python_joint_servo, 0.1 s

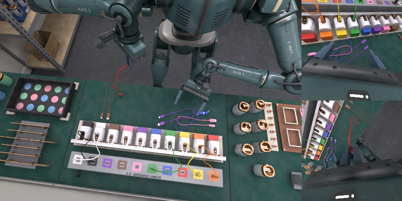R joints 112 64 -86 137 110 -101 -61, 300 -232 327, 7 -6 -100, -70 -71 0, 11. L joints 63 30 -109 130 -1 -80 -88, 372 14 105, 72 -31 -62, -41 -91 -1, 100. Torso joints 424. Base. Camera 616 -124 825, -34 -4 -94, -10 99 -1
right.servo_j([1.962, 1.118, -1.502, 2.385, 1.913, -1.770, -1.067])
right.gripper.move(0.011)
left.servo_j([1.105, 0.518, -1.910, 2.272, -0.023, -1.401, -1.538])
left.gripper.move(0.100)
torso.move(0.424)
base.move(0.000, 0.000, 0.000)

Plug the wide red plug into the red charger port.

right.servo_j([2.059, 0.953, -1.482, 2.335, 1.971, -1.799, -1.024])
right.gripper.move(0.000)
left.servo_j([1.125, 0.550, -1.930, 2.309, -0.021, -1.345, -1.567])
